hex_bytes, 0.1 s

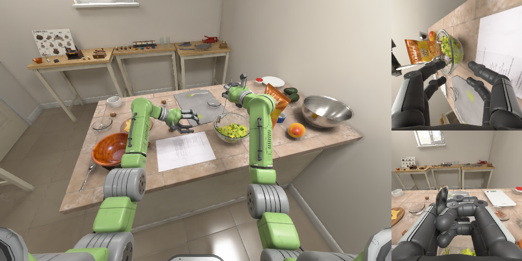R 153 359 658, -30 21 93, 95 3 31, 0, tips 20 25 116, 18 -12 80, -18 -17 86, -18 14 116. L -10 497 542, 83 53 18, -52 85 -11, 42, tips 19 29 147, 18 -29 147, -18 -29 147, -18 29 147. Base. Head 0 45. Camera 647, 0 71 71, 100 0 0

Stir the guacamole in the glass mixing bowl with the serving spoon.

800800800800800800FFF800800800800800800800800800800800800800800800800800800ABB800800800800800800800800800800800800800800800800800
